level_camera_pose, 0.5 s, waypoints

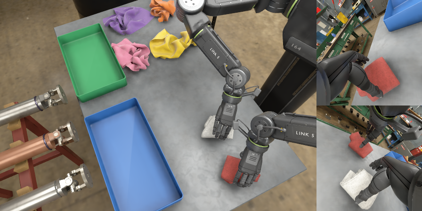R 226 796 343, 0 100 0, -29 0 -96, 81, tips 13 -11 103, 18 89 104, 4 89 105, -10 90 102, -23 88 86. L 252 798 185, 1 100 0, 34 0 94, 81, tips 12 10 103, 18 -89 104, 3 -90 105, -11 -91 102, -23 -87 86. Base. Camera 1679, -3 88 48, 100 3 0
R556699336500600500471500404081t500500500i500500500m500500500r500500500l500500500 L563699296501600500534500594081t500500500i500500500m500500500r500500500l500500500 B500500500

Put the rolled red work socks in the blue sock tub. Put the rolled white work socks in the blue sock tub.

R556711336500600500471500404080t500500501r500499500l499500500 L563711296499600500534500594081i500501500m500501501l500498499
